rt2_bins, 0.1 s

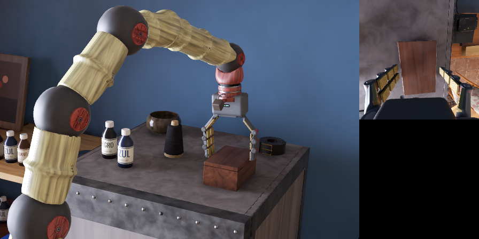R 648 -191 73, 0 -8 -100, 0 -100 8, 116. Camera -861 -720 651, 87 40 -29, 43 -90 4

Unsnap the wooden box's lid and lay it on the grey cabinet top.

0 128 128 128 128 128 128 70
